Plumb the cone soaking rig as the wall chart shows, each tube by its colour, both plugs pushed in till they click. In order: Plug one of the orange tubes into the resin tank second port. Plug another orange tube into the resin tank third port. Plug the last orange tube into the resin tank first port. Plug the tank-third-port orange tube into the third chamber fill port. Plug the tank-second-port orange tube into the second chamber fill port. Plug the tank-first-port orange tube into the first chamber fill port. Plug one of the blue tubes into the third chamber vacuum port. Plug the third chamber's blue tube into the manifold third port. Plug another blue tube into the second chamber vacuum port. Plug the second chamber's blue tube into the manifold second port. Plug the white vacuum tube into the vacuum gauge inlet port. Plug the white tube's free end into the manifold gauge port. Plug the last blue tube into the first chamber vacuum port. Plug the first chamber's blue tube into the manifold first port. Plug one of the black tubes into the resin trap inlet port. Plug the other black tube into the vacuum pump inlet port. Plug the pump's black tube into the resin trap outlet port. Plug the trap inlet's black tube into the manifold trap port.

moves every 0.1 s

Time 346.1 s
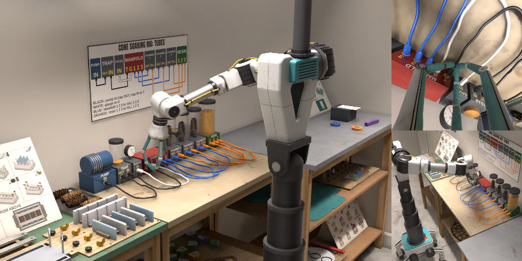C515 R459682782485598510444500417000t500488698i501502699m496502696e556582790

R496496504t500497501i501499500m498502504
hold
R497497502
R499498500500500500500m503499501
Rm504497500
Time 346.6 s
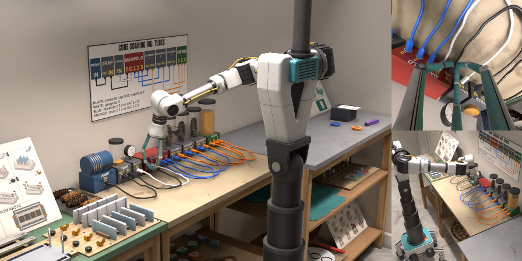C515 R458681784485598510446500416006t500484699i504502700m494504700e556582790

Ri498500499m505497500
R500499499m506496499
R500498498m506496499
R501498497501502500500t500507498i489495496m511493495
R501497496501504501500i488495495
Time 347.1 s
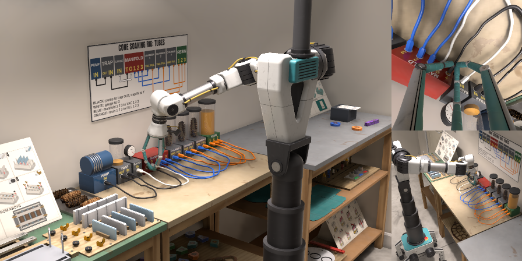C515 R458681784485598510446500416004t500485699i505501700m496502701e556582790

R500496496501505501500t500507498m510494495
R499496497
R498497499
R497498500
hold
